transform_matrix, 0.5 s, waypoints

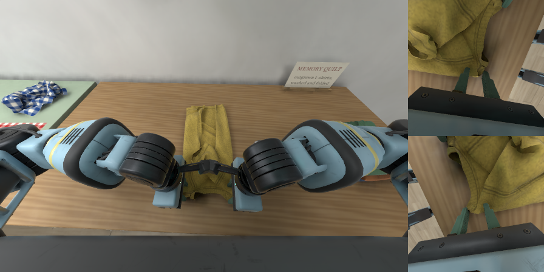R 326 -81 816, 6 13 -99, 100 -6 6, 34. L 331 61 818, 5 -14 -99, -100 5 -5, 29. Base. Head 0 52. Camera 212 0 1228, 62 0 -79, 0 -100 0
right matrix: 0.048 0.997 0.065 0.326 0.990 -0.056 0.129 -0.081 0.132 0.058 -0.989 0.816; gripper: 0.034
left matrix: -0.056 -0.997 0.045 0.331 -0.989 0.049 -0.141 0.061 0.139 -0.052 -0.989 0.818; gripper: 0.029
base: 0.000 0.000 0.000
head: 0.001 0.906

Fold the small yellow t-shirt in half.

right matrix: 0.040 0.998 0.057 0.327 0.990 -0.047 0.130 -0.081 0.132 0.051 -0.990 0.812; gripper: 0.028
left matrix: -0.047 -0.998 0.047 0.332 -0.989 0.040 -0.141 0.060 0.139 -0.053 -0.989 0.814; gripper: 0.025
head: 0.004 0.906
